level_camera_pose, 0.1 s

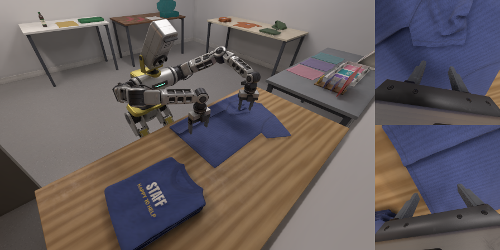R 75 656 733, 1 100 0, 83 -1 55, 95. L 381 654 932, 0 100 0, 100 0 -2, 56. Base. Camera 1540, 1 65 76, 100 -2 0
R519664433501600500583499555095 L595664483500600500600500498056 B500500500

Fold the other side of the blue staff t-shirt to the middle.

R519662432501600500584499554095 L596662482500600500600500497056
